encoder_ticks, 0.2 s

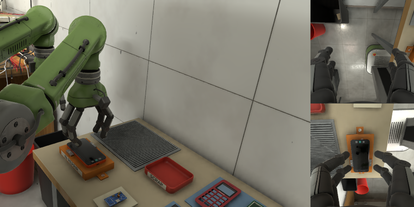R joints -33 -24 89 49 119 149 -28, 410 19 837, 0 0 -100, -100 0 0, 54, tips 18 -35 147, 18 35 146, -18 35 146, -18 -35 146. L joints 17 -39 96 53 57 -144 130, 421 299 827, 0 0 -100, 0 -100 0, 126, tips 18 74 147, 18 -74 147, -18 -74 147, -18 74 147. Torso joints 609. Base. Camera 103 -520 1205, 65 65 -40, 73 -67 10
1669,1775,3056,2602,3402,3744,1734,54,18,-35,147,18,35,146,-18,35,146,-18,-35,146,2237,1609,3142,2655,2694,413,3529,126,18,74,147,18,-74,147,-18,-74,147,-18,74,147,609,0,0,2048

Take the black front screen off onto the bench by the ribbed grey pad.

1664,1790,3023,2612,3416,3727,1752,52,18,-33,147,18,34,146,-18,34,146,-18,-34,146,2237,1610,3141,2655,2693,414,3529,126,18,74,147,18,-74,147,-18,-74,147,-18,74,147,609,0,0,2048
